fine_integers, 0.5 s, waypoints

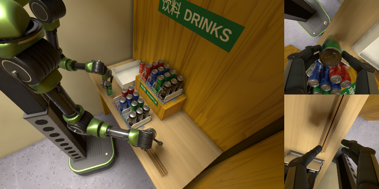R 474 -379 130, 0 -1 -100, -71 -70 1, 49, tips 0 -33 145, 12 32 146, -12 33 146. L 306 147 181, 0 -1 -100, 68 73 -1, 49, tips 0 32 145, 12 -34 146, -12 -33 146. Base. Camera 293 -662 1010, 23 60 -77, 96 -29 6
47425,-37917,13043,28941,-12049,-32,4888,0,-3345,14514,1152,3250,14621,-1151,3257,14624,30626,14724,18084,11530,29211,-107,4868,0,3222,14476,1151,-3395,14649,-1151,-3318,14622,0,0,0

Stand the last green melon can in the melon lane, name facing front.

47426,-37930,13033,28939,-12049,-28,4935,0,-3371,14517,1151,3274,14608,-1152,3289,14612,31204,13471,29845,13486,28341,-58,3374,0,1239,13881,1151,-1605,14251,-1151,-1535,14220,-1,12,1
